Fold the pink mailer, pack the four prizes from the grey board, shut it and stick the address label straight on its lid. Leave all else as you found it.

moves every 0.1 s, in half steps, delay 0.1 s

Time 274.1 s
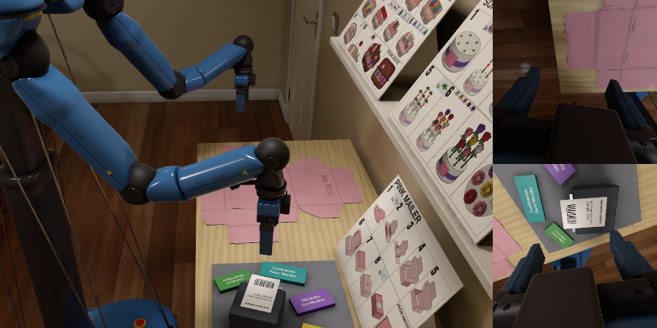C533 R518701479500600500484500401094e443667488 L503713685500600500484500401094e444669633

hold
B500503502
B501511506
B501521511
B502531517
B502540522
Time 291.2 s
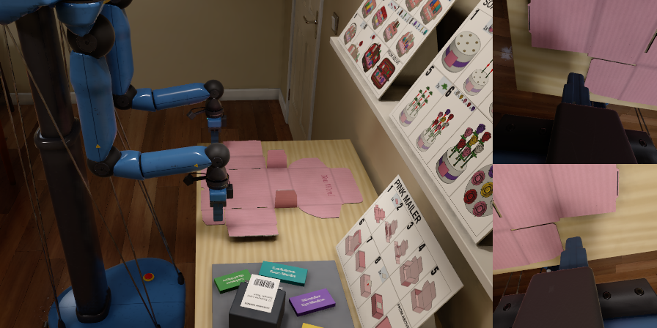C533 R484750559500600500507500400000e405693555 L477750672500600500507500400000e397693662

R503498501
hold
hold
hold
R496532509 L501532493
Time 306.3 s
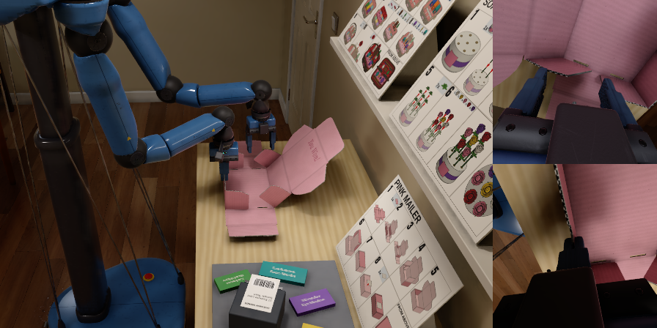C533 R488746610501600500600499507002e422692564 L516739648502600500401502484075e436686658

L460516506500518504500
L465520503500508504500
L469522501501504506500
R499536498 L475522500
R499530498 L484520500500500504500
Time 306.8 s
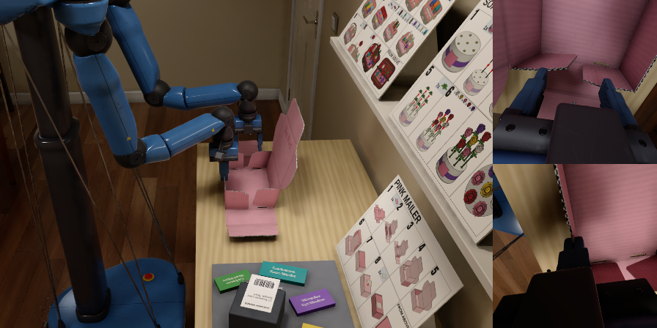C533 R487746610501600500600499507002e422692564 L506741648502600500400502494075e427690659

R499522498499498503524 L489518501
R500514500 L496518502
R502508499
R504498500 L499518503
R503494501
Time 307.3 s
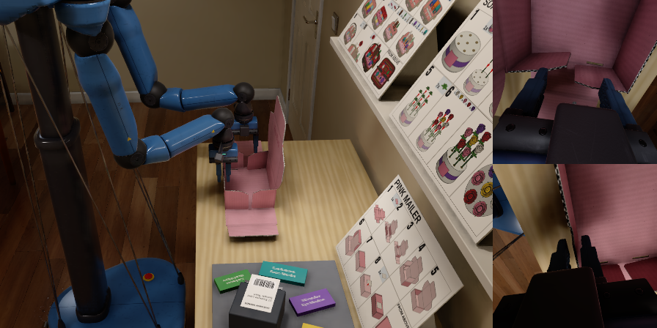C533 R487747609500600500600500507026e422692564 L504742648501600500400501493074e425690659

R501492502
R504482498500500500474
R509450484
R516424462499506503500
R526446427504528512500
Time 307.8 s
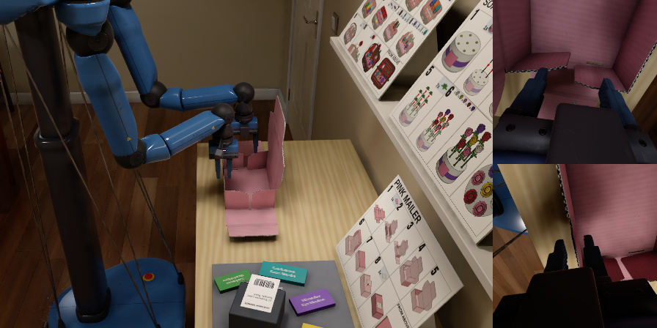C533 R488738607501600500600499507026e422692563 L504742648501600500400501493074e425690659

R535482395510552519500
R540500381515566519500
R540506381517570516500
R543512382517572516500
R545520385516572521500
